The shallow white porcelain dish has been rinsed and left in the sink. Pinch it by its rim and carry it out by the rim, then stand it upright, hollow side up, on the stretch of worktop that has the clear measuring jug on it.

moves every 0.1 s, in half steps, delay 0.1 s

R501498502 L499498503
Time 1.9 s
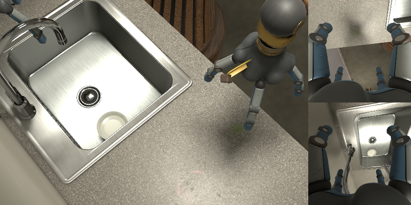C565 R391729403500600500598500479195t500390679i609500679m500609679r391500679e353671500 L553728360500600500402500521195t500610679i610500679m500390679r390500679e622673438

Li503500499r497500499
Li513500495r487500495
Li523500489r477500489
Li529500483r471500483
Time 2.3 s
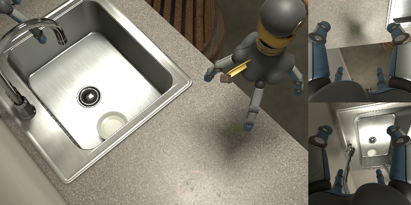C565 R391729403500600500598500479195t500390679i609500679m500609679r391500679e353671500 L553728360500600500402500521195t500610679i618500676m500390679r382500676e622673438

R501498504 Li523500484r477500484
Li512500490r488500490
Li505500495r495500495
Li505500496r495500496
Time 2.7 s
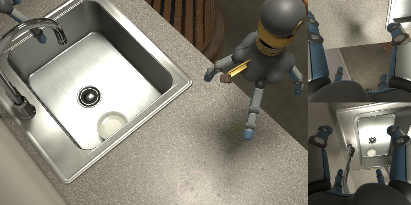C565 R391729403500600500598500479195t500390679i609500679m500609679r391500679e353671500 L553728360500600500402500521195t500610679i641500662m500390679r359500662e622673438

Li505500495m500501500r495500495
L495502503500502500500t500494500m500506500
L487508506500506500500t500488500m500511500
L469520508500512500500t500488500m500511500
L450532511499518498500t500491500m500511500
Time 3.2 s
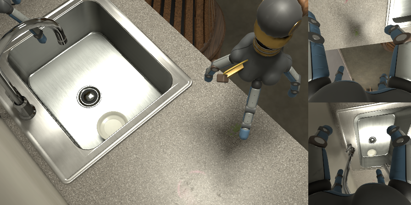C565 R391729403500600500598500479195t500390679i609500679m500609679r391500679e353671500 L551730360500600500403500524182t500600679i641500662m500399679r359500662e621674438

L432542516499522498500t500494500m500511500e462520475
L419546519499526498500t500496500m500511500e456522473
L415548524498528497500t500495500m500511500e450524471
L414546525497530495500t500493500m500511500e444526469
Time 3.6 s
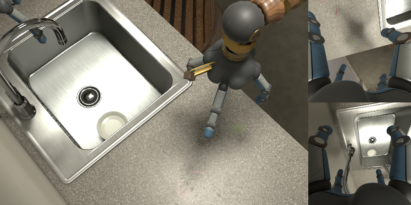C565 R391729403500600500598500479195t500390679i609500679m500609679r391500679e353671500 L535740364502600500409502541160t500592679i640500662m500413679r360500662e615678433

L414542525494530494500t500492500m500511500e440520470
L415544527494530494500t500492500m500511500e439518473
L414544530494528494500t500492500m500512500e435518473
L414544530493528493500t500492500m500512500e434518476
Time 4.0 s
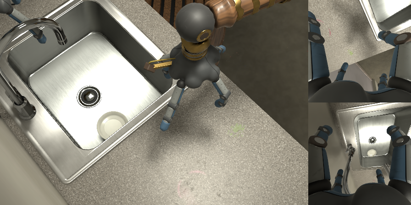C565 R391729403500600500598500479195t500390679i609500679m500609679r391500679e353671500 L516750369506600495421508561136t500582679i640500662m500426679r360500662e603682428

L414542530493530493500t500492500m500512500e427518476
L415542531493530493500t500492500m500512500e426518479
L417544530490528492500t500492500m500512500e426520481
L418548532488528493500t500489500m500512500e428520485
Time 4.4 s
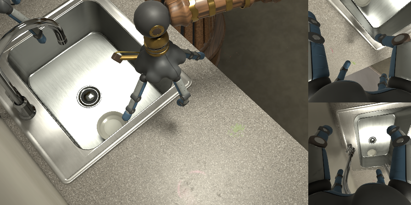C565 R391729403500600500598500479195t500390679i609500679m500609679r391500679e353671500 L497760375511599488437516576112t500572679i640500662m500441679r360500662e589684423

L420550531487528494500t500488500m500513500e433522489
L423552531487528494500t500488500m500513500e427524490
L425556532487528494500t500487500m500513500e434526493
L426558529488528496500t500487500m500513500e430528495
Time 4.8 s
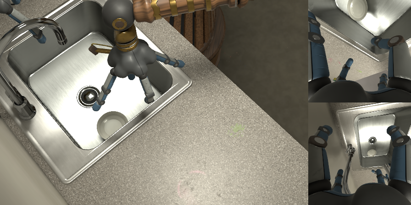C565 R391729403500600500598500479195t500390679i609500679m500609679r391500679e353672500 L479772381513596476456527586082t500557679i640500662m500456679r360500662e573688420

L432564528488526496500t500487500m500513500e434534498
L436570527486524497500t500487499m500513499e440538499
Re503502491 L444574524486522497500t500487499m500514499e444540503
L451582524487520499500t500487500m500513500e448550505
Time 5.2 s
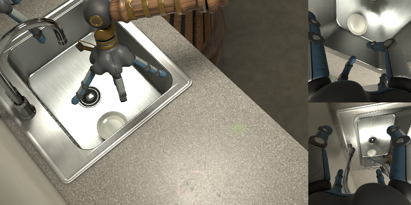C565 R391729403500600500598500479195t500390679i609500679m500609679r391500679e353671500 L463787386511593465475537589049t500540679i640500662m500471679r360500663e559694420

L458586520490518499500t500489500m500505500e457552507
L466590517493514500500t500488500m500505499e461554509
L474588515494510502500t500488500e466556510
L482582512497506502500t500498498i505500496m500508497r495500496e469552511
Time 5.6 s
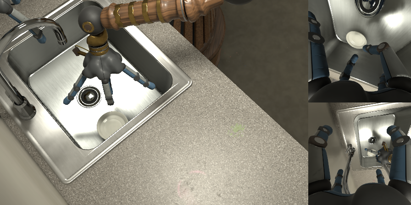C565 R391729403500600500598500479195t500390679i609500679m500609679r391500679e353671500 L454806390508590458486543589024t500525679i640500662m500481679r360500663e548705421

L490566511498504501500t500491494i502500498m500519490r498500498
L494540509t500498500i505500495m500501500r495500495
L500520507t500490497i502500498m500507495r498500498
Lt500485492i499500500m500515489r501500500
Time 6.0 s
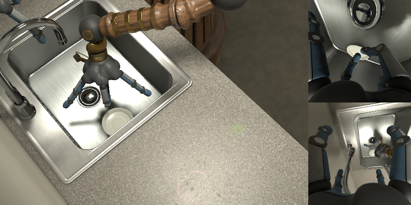C565 R391729403500600500598500479195t500390679i609500679m500609679r391500679e353671500 L451819392506590456488544589007t500517677i640500663m500491675r360500663e543714423

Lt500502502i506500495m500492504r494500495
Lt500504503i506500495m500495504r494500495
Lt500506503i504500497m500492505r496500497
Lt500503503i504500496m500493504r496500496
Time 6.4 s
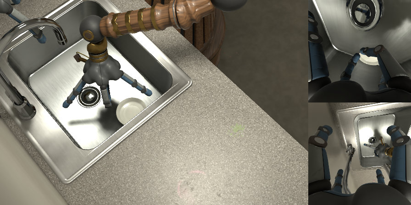C565 R391729403500600500598500479195t500390679i609500679m500609679r391500679e353671500 L451820392506590456488544589006t500515677i643500660m500489675r357500660e543715423

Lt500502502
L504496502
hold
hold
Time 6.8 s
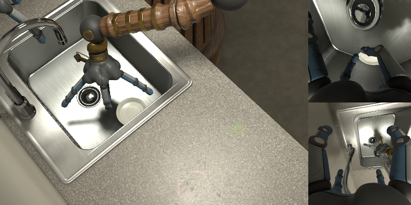C565 R391729403500600500598500479195t500390679i609500679m500609679r391500679e353671500 L451819392506590456488544589015t500518679i646500658m500483679r355500658e543714423

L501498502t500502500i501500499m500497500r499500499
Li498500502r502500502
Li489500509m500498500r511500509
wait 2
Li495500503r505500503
